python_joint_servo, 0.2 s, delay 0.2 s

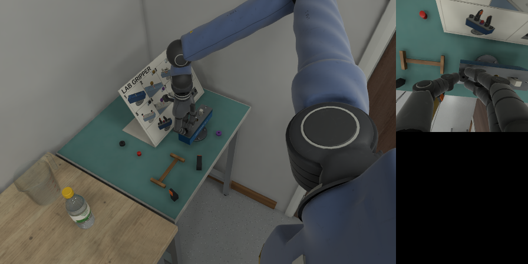R joints 71 106 -100 113 -62 -6 -145, 324 -768 123, -1 0 -100, -50 -87 0, 8, tips 0 -16 177, 15 14 178, -15 16 178. Torso joints 913. Base. Camera 314 60 1071, -4 -65 -76, -100 5 0
arm.servo_j([1.239, 1.855, -1.746, 1.971, -1.085, -0.106, -2.539])
arm.gripper.move(0.008)
arm.move_thumb(0.000, -0.016, 0.177)
arm.move_index(0.015, 0.014, 0.178)
arm.move_middle(-0.015, 0.016, 0.178)
torso.move(0.913)
base.move(0.000, 0.000, 0.000)

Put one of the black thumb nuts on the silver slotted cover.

arm.servo_j([1.235, 1.853, -1.752, 1.970, -1.073, -0.109, -2.541])
arm.gripper.move(0.017)
arm.move_thumb(0.000, -0.024, 0.177)
arm.move_index(0.015, 0.022, 0.178)
arm.move_middle(-0.015, 0.021, 0.178)
base.move(0.000, 0.000, 0.001)
